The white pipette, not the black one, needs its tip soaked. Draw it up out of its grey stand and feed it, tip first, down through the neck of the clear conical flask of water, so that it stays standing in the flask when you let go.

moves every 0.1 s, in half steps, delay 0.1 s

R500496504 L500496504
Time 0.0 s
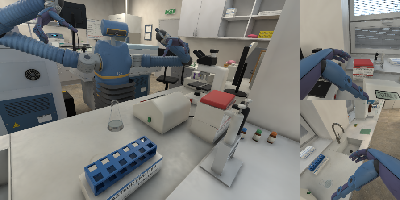C524 R397500427569566471441529425116t515473639i523611642m506611642r489611637e263505478 L539515482498565424409531529116t515527639i523389642m506389642r489389637e594541612

R503498501501500497500t500503501i500496500m500496500r500496500
R505502497501498495500t500506502i500493500m500493500r500493500
R511510491501494490500t500509502i500491500m500490500r500490500 L499498503
R518518483503492485500t500510501i500490500m500490500r500490500
R530528471506490478500t500508503i500490500m500490500r500490500
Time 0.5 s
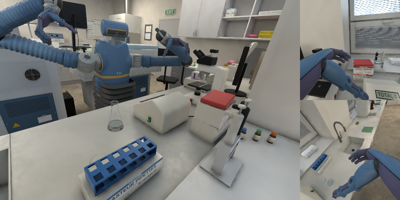C524 R399502425573563474445533423105t515482641i523602642m506601642r490602637e263509476 L539515482498565424409531529116t515527639i523389642m506389642r489389637e594541612

R542534465507486473500t500508501i500490500m500490500r500490500
R554540458508484470500t500511500i500490500m500490500r500490500
R566542453507484468500t500512499i500490500m500490500r500490500
R577540449505486472500t500504499i500490500m500489500r500490500
R584538450502486476500t500503500i500495500m500495500r500495500
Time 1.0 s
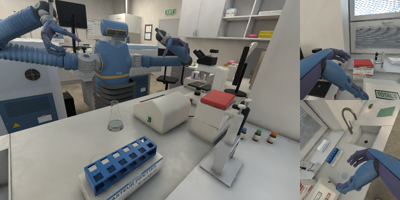C524 R413511414590543489466550420072t515497643i523584642m506585642r490585637e264525464 L539515482498565424409531529116t515527639i523389642m506389642r489389637e594541612

R590534448501488481500t500504498i500495500m500495500r500495500
R591528450498492485500t500507499
R593520454495494491500m500498500r500498500
R590512460t500504500
R591508462494500501500t500502501i500498500m500499500e623592381
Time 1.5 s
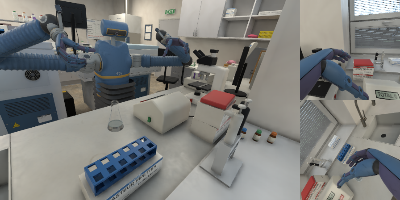C524 R438519400595531498481553417061t515502643i523578642m506578642r490579637e279538441 L539515482498565424409531529116t515527639i523389642m506389642r489389637e594541612

R595504464491500505500t500501500i500500499m501500500e633582394
R598498467489502509500t500501500i500501500m500501500e645566403
R602496465487504514500i500501500m500501500e653554413
R605494466487504517500e658534426
R606490467486506520500
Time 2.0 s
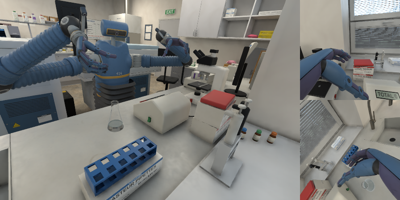C524 R464521389592538494476544413059t515505643i523578642m506579642r490579637e315558413 L539515482498565424409531529116t515527639i523389642m506389642r489389637e594541612

R603488467485508522500
R603488467484508525500m500499500
R604486468484508528500
R606486467483508531500
R605484466483510531500
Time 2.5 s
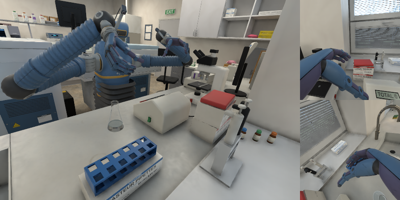C524 R491520379581557483464525410058t515505643i523578642m506578642r490579637e355557401 L539515482498565424409531529116t515527639i523389642m506389642r489389637e594541612

R605486466483510531500e622440495
R605486466484508532500e603410503
R603486462484508532500e596396512
R602486460484510532500e601394520 Le501504502
R602494458484510532500e612404531
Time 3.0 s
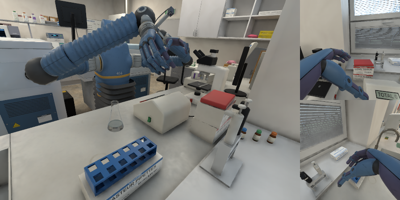C524 R519518368559575469454500411058t515505643i523578642m506578642r490579637e386537400 L539514483498565424409531529116t515527639i523389642m506389642r489389637e594540612

R600496454486508531500e614414538
R598496449486506529500e622438543
R595498448487506526500e627460549
R593510445488506523500
R589512442489506520500
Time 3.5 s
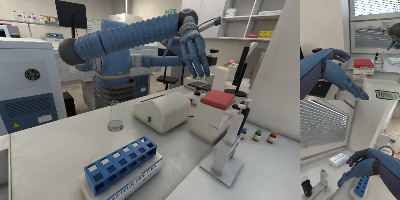C524 R545519355535583457452477416058t515505643i523578642m506578642r490579637e417517410 L539515483498565424409531529116t515527639i523389642m506389642r489389637e594540612

R580514443491504517500
R568516445494502513500
R551516452495500507500
R534514462495500503500
R516510472497500502500
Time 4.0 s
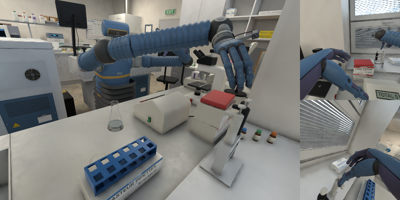C524 R565523342522585452454466418058t515505643i523578642m506578642r490579637e447515426 L540515483498565424409531529116t515527639i523389642m506389642r489389637e594540611

R505506481
hold
hold
hold
hold
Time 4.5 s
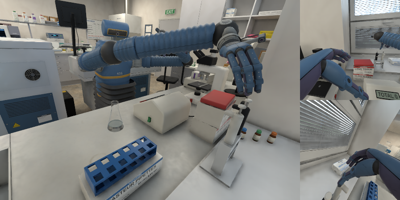C524 R567524339522584451454464419058t515505643i523578642m506578642r490579637e453516431 L539515483498565424409531529116t515527639i523389642m506389642r489389637e594540611

hold
R493496500
R493494500
R493494500
hold
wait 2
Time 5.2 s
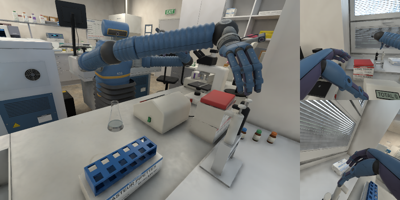C524 R566524339522584451454464419058t515505643i523578642m506578642r490579637e453516430 L539515483498565424409531529116t515527639i523389642m506389642r489389637e594540611

R494506501
R492516502
R489532501
R488546500
R491556500
R496556500
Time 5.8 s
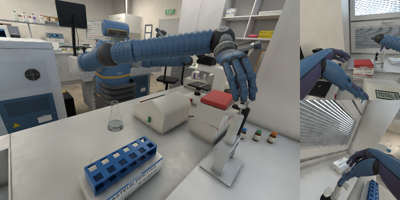C524 R565531339522584450454464419058t515505643i523578642m506578642r490579637e449519427 L539515483498565424409531529116t515527639i523389642m506389642r489389637e594540611

R496548500
R497540502t500502500i500499500m500498500r500498500
R497532502t500505500i500495500m500495500r500495500
R497528502t499505500i500492500m500495500r500495500
R496520500t499505500i500495500m500495500r500495500
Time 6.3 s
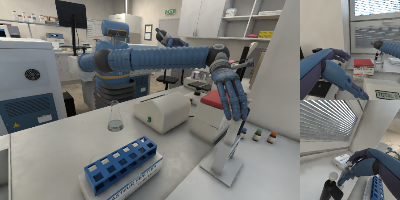C524 R565544339522584451454464419053t515508644i523576642m506575642r490576637e447525423 L539515483498565424409531529116t515527639i523389642m506389642r489389637e594540612

R495512499t500504500i500495500m500495500r500495500
R496504500t500503501i500499500m500499500r500496500
Rt500508501i500496499m500498499
Rt500501500i500500501m500499500r500499500
Rt500503500i500498500m500498500r500495500
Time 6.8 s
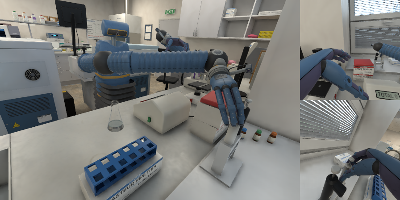C524 R565548339522584451454464419037t515517645i523569642m506570642r490569637e446527423 L539515483498565424409531529116t515527639i523389642m506389642r489389637e594540611

Rt500499499i500500501r500499500
Rt500503500i500496500m500497500r500497500
Rt500504500i500495500m500495500r500495500
Rt500505500i500494500
Rt500499500i500499500m500495500r500495500
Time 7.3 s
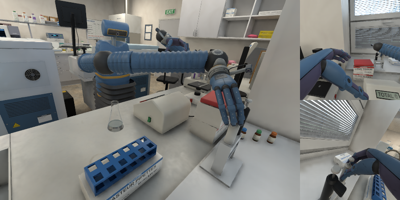C524 R565548339522584451454464419030t515520645i523565643m506565642r490564638e446527423 L539515483498565424409531529116t515527639i523389642m506389642r489389637e594540611

Rm500495500r500495500
Rm500495500r500495500
Rt500506501i500495499m500501500r500498500
Rt500512500i499493498m500501499
Rt500510500
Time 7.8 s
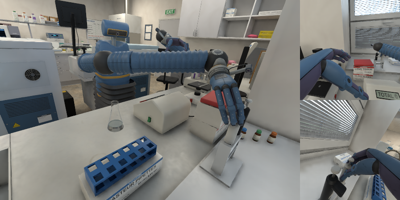C524 R565548339522584451454464419027t515520645i523563643m506561643r490557637e446527423 L539515483498565424409531529116t515527639i523389642m506389642r489389637e594540611

Rt501508500m500497499
R496496500i499493498
hold
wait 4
R497496502t502508500i499492498
hold
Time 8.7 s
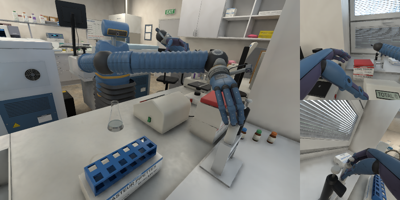C524 R565548339522584451454464419024t514523645i523563643m506562642r490557638e446527423 L539515483498565424409531529116t515527639i523389642m506389642r489389637e594540611

Rt502509500
Ri499492497
hold
R496490500
R496482500
R497466502
R497448502
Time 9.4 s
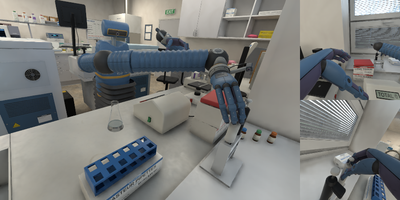C524 R565546339522584451454464419024t515523645i524563643m506562642r490557638e447527423 L539515483498565424409531529116t515527639i523389642m506389642r489389637e594540612

R497432502
R497424502t501510500i498491497m500497498
R497418502t501511500m500496498
R496416500
R492416502499502498500
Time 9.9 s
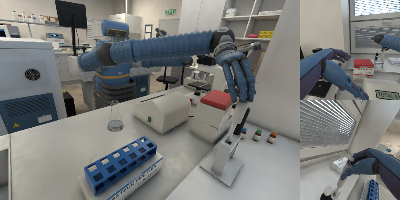C524 R566528339522584451454464419024t515523645i523563643m506561642r490557638e450518427 L539515483498565424409531529116t515527639i523389642m506389642r489389637e594540612

R490416506
R473422513
R452430525500496500500
R430450535500492500500
R413474545500490500500
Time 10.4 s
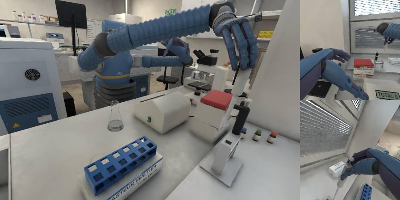C524 R559509343522584451455464418024t515524645i523563643m506561642r490557638e446508429 L540515483498565424409531529116t515527639i523389642m506389642r489389637e594540611

R403494553500490500500
R401504557500488500500e382514438
R402508558503486501500
R402508558503484501500
R399508558503482501500
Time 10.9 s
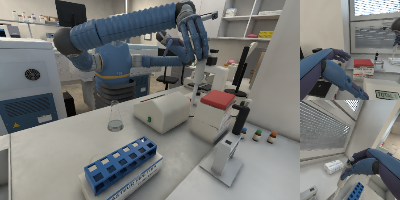C524 R535508357528583453464464414024t515523645i523563643m506561642r490557638e413507412 L539515483498565424409531529116t515527639i523389642m506389642r489389637e594540612

R398508559503482501500
R397506557503482501500
R399506558503482501500
R399506558501482502500
R400508559501482502500
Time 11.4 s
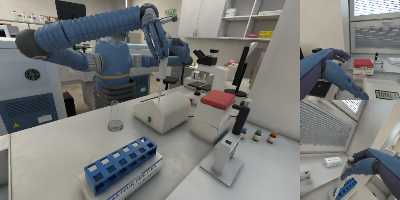C524 R509511373535584458478464409024t515524645i523563643m506561642r490557638e381511405 L539515483498565424409531529116t515527639i523389642m506389642r489389637e594540612

R402506558503484501500
R402508558503484501500
R402506558501484502500
R400506559501484502500
R404506557502486499500
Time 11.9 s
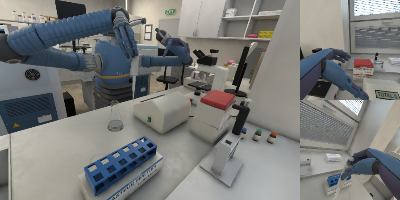C524 R484513388541584463492463407024t515524645i523563643m506561642r490557638e352517405 L539515482498565424409531529116t515527639i523389642m506389642r489389637e594541612

R409506554502490499500
R422506549501492502500
R438504540501494502500e441512518
R455502530
R471498521
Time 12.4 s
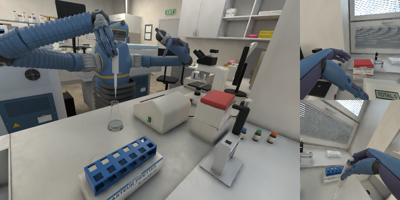C524 R463515400544583467499464407024t515524645i523563643m506561642r490557638e330523409 L539515482498565424409531529116t515527639i523389642m506389642r489389637e594541612

R486498512
Ri499491497m500497499
hold
R499496505
R499496505
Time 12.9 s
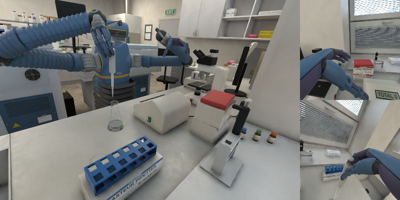C524 R461516402544584467499464407024t515524645i523563643m506562642r490557638e326524411 L539515482498565424409531529116t515527639i523389642m506389642r489389637e594541612

R500500504
R505508501
R507518500
R507528500499500498500
R504540502
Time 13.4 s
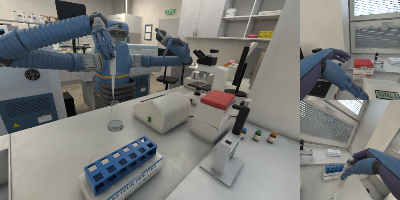C524 R462519402544584467499464407024t515524645i523563643m506562642r490557638e326525410 L539515482498565424409531529116t515527639i523389642m506389642r489389637e594541612

R499548505498498497500
R495556507
R494566506500500496500
R498572504e480524505
R499574503
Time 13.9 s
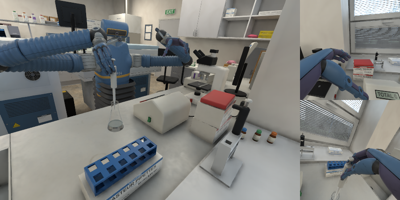C524 R461535402547582467498464407024t515524645i523563643m506562642r490557638e322532411 L539515482498565424409531529116t515527639i523389642m506389642r489389637e594540612

R499564503
R500550504
R500536504
R500526504
R499518503
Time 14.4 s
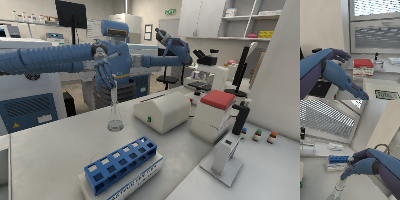C524 R461550402547582467498464407024t515524645i523563643m506562642r490557638e319537412 L539515482498565424409531529116t515527639i523389642m506389642r489389637e594541612

R499516503
R499516503
R500516504
R500514504
R499510503
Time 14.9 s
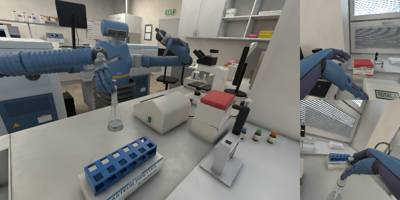C524 R461556402547582467498464407024t515524645i523563643m506562642r490557638e318539412 L539515482498565424409531529116t515527639i523389642m506389642r489389637e594541612

R499506503
hold
hold
hold
Rt500505500i500496499m500499500
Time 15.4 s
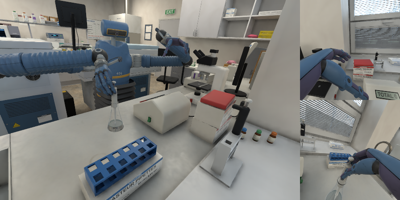C524 R461557402547582467498464407024t515524645i523563643m506562642r490557638e318540412 L539515482498565424409531529116t515527639i523389642m506389642r489389637e594541612

Rt500499500i500499500m500499500
Ri500501500m500501500r500501500
Rt500499500
Rt500499500i499501499m500501499r500502500
Rt500499500m500501500r500502500
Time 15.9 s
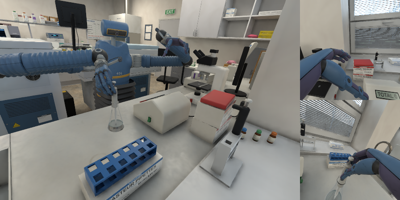C524 R461558402547582467498464407027t515522645i524566643m506563642r490558638e318540412 L539515482498565424409531529116t515527639i523389642m506389642r489389637e594541612

Rt500494500i500504500m500505500r500505500
Rt500489499i500508499m500508500r500511500
Ri500506500r500512500
Ri500502500
hold
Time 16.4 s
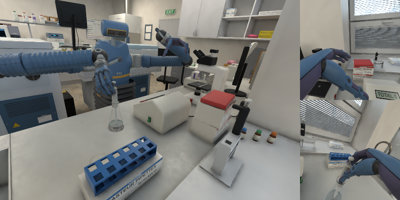C524 R461558402547582467498464407046t515512644i523573642m506571642r490571638e318540412 L539515482498565424409531529116t515527639i523389642m506389642r489389637e594541612

hold
R501492502t500496500i500503500m500504500r500504500
R499486503t500493499i500506500m500507500r500507500
R499472503t500497500i500502500m500503500r500502500
R498458504t500496499i500503500m500503500r500503500
R499440505t500494499i500505500m500505500r500505500
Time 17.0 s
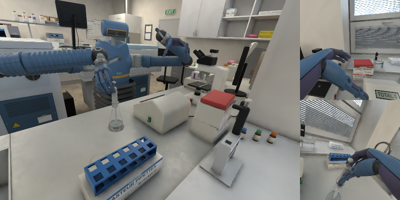C524 R461555402547582467498464407056t515506644i523577642m506577642r490578638e318539412 L539515482498565424409531529116t515527639i523389642m506389642r489389637e594541612

R497422506t500491498i500509500m500509500r500509500e511472499
R493410508t500490498i500510500m500510500r500510500e507464500
R487404517t500489498i500511500m500510500r500511500e507470500
R478414533t500490501i500511500m500510500r500511500e505476501
R468428548t500489500i500510500m500511500r500510500e499478505
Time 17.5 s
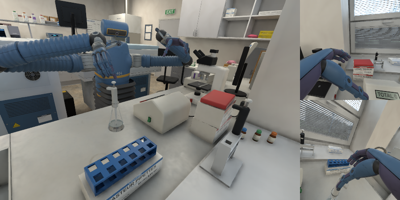C524 R459535403547582467498464407080t515494642i523589642m506589642r490590638e319532412 L539515482498565424409531529116t515527639i523389642m506389642r489389637e594541612

R464446553t500488499i500510500m500511500r500510500e491482508
R464464550t500488497i500510500m500510500r500510500
R474478540t500490497i500510500m500510500r500510500
R484486528t500493497i500507500m500507500r500507500
R493492516
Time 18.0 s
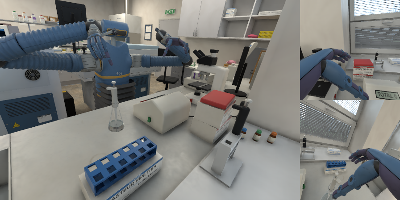C524 R451523415547582467498463407115t515477640i523607643m506607642r489608638e317528414 L539514483498565424409531529116t515527639i523389642m506389642r489389637e594541612

R498494508
hold
hold
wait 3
R503498505
R504498507
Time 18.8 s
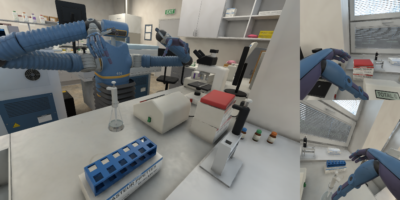C524 R450523417547582467498464407116t515473638i523611643m506610642r489611638e317528414 L539515482498565424409531529116t515527639i523389642m506389642r489389637e594541612

hold
hold
hold
hold
hold
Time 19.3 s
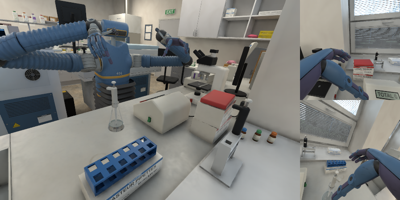C524 R451523417547582467498464407116t515473638i523611643m506610642r489611638e317528414 L539515482498565424409531529116t515527639i523389642m506389642r489389637e594541612

hold
hold
hold
hold
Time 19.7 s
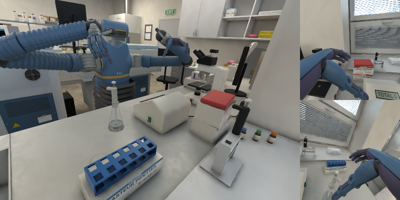C524 R451523417547582467498464407116t515473638i523611643m506610642r489611638e317528414 L539515482498565424409531529116t515527639i523389642m506389642r489389637e594541612

hold
hold
hold
hold
hold
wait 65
done
